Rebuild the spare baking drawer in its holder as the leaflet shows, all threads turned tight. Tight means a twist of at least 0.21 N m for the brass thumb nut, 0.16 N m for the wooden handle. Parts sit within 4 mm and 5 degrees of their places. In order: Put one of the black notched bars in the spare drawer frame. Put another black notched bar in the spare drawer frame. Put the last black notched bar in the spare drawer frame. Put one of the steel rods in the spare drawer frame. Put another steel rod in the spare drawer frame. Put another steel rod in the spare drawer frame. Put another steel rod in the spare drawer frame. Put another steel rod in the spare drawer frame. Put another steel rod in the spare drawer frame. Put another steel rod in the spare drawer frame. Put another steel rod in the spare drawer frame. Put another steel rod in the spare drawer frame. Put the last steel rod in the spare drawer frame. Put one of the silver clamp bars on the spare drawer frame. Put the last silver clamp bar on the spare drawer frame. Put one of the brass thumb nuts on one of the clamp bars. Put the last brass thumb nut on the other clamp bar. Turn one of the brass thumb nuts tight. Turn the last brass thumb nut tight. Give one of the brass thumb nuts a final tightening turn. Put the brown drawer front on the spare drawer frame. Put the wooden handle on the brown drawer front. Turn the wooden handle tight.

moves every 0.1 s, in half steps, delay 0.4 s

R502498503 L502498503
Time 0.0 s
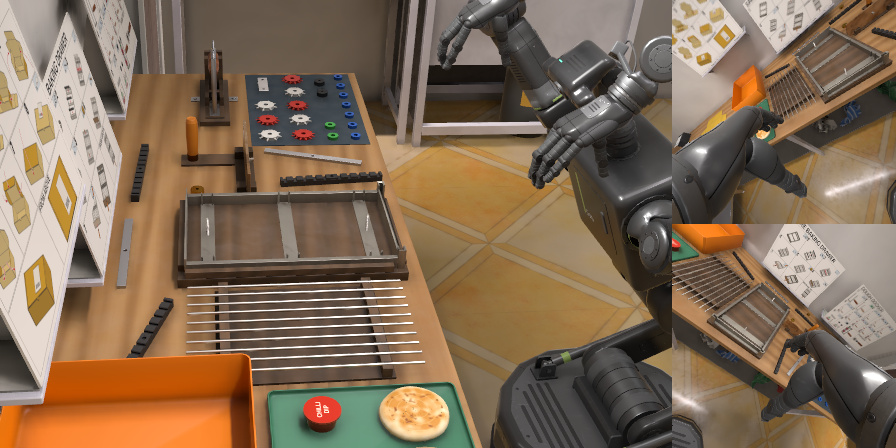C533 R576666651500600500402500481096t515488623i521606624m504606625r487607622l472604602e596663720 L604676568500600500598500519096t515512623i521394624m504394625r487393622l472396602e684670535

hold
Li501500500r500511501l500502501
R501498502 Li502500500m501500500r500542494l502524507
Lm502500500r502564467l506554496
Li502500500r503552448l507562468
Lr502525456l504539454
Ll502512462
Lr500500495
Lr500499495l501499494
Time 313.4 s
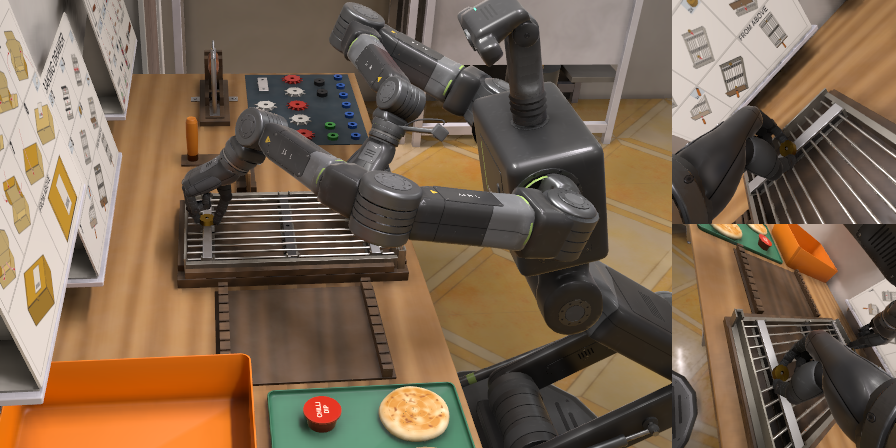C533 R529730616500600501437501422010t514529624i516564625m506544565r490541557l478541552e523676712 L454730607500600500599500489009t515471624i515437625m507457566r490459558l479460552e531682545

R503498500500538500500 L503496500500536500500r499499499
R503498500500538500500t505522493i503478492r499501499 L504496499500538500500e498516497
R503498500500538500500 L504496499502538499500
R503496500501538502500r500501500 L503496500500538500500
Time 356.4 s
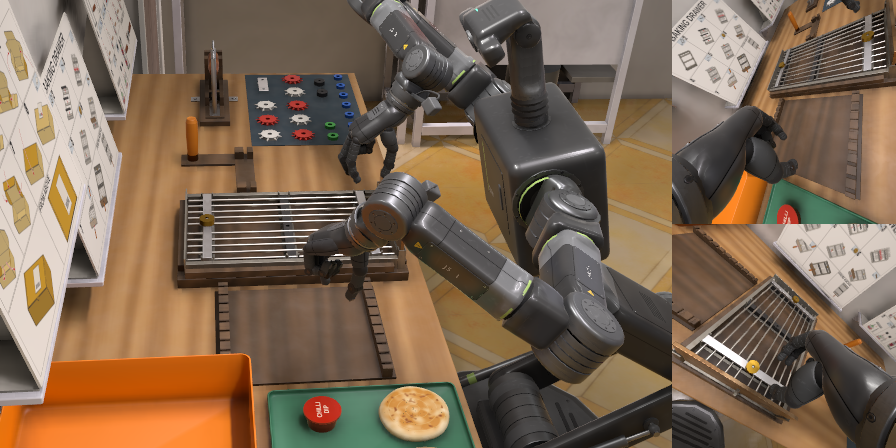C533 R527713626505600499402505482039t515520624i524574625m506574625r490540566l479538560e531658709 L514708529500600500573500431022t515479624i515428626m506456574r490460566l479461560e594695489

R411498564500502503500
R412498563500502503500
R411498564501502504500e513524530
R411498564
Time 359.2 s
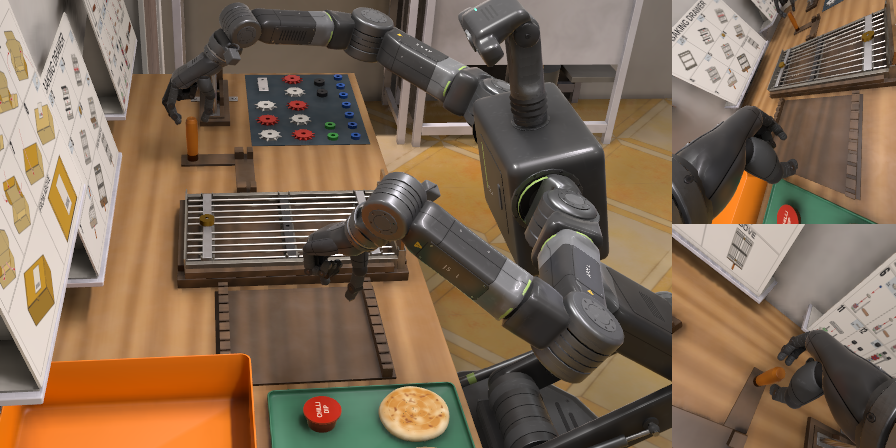C533 R437719687500600500401500488040t515519624i524574625m506574625r490540566l479539560e529684727 L514708529500600500573500431022t515479624i515428626m506456574r490460566l479461560e594695489

hold
Rt500503500i500497500m500498500
Rt500505500i500495500m500496500
Rt500505500m500496500
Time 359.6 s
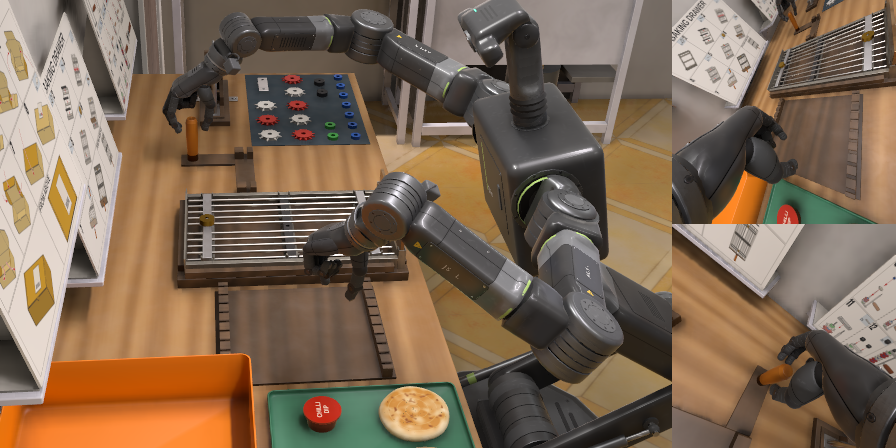C533 R437724687500600500401500488040t515519624i524574625m506574625r490540566l479539560e530686728 L514708529500600500573500431022t515479624i515428626m506456574r490460566l479461560e594696489

R503498500t500504500i500495500m500496500
Rt500504500i500495500m500496500
Ri500495500m500496500
Rt500504500i500495500m500496500
Rt500504500i500495500m500496500
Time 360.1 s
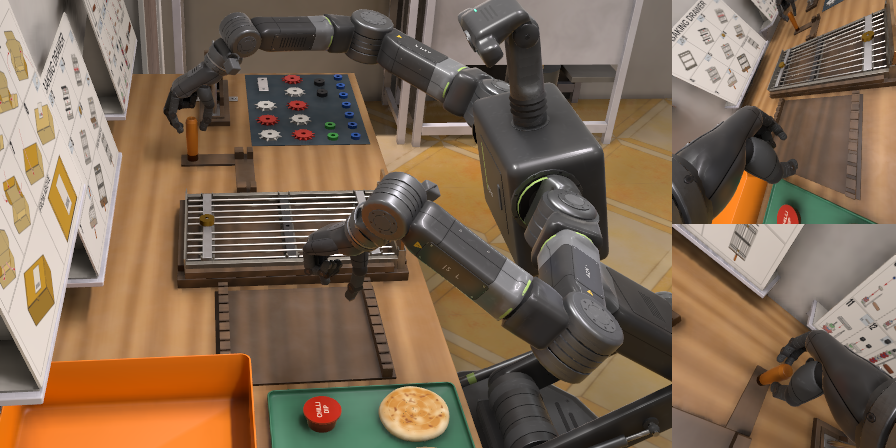C533 R437724687500600500401500488031t515524624i524570625m506571625r490540566l479539560e530686728 L514708529500600500573500431022t515479624i515428626m506456574r490460566l479461560e594696489

Rt500504500i500495500m500496500
Rt500499500i499500500m500496500
Rt500502500i499498500m500499500
Rt500507498i499497499m500499499r500500499l500501499
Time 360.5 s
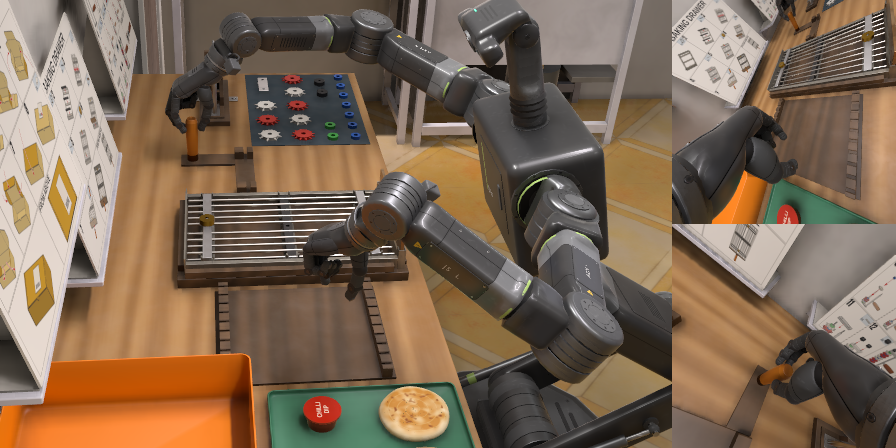C533 R437724687500600500401500488022t515528624i524564625m506566625r490540566l479539560e530686728 L514708529500600500573500431022t515479624i515428626m506456574r490460566l479461560e594696489

Rt501512497i499494498m500498498r500500497l501500497
Rt501509498i499495499
Ri499494499m500496499r500500497l501500497
Rt501508498r500500497l501500497
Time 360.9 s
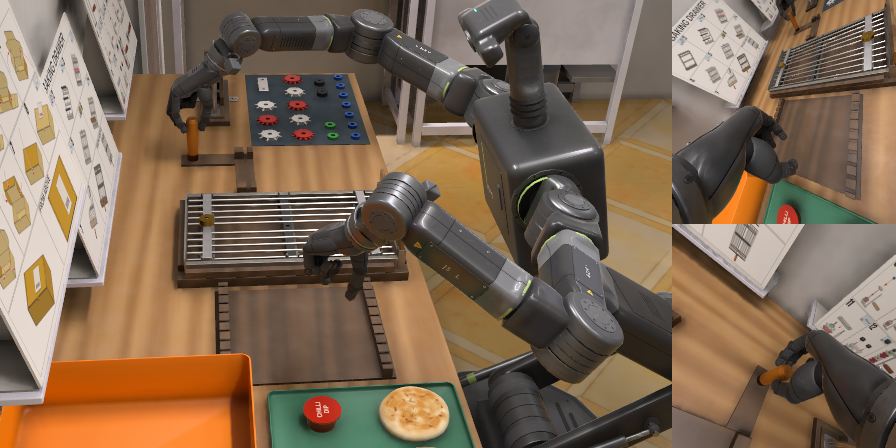C533 R437723687500600500401500488021t515527625i524562626m506563625r490540566l479539560e530686728 L514708529500600500573500431022t515479624i515428626m506456574r490460566l479461560e594696489

Rt501509498i499494498
Rr500500497l500500498
R502496503r500500497l500500498
R502488503t501510497
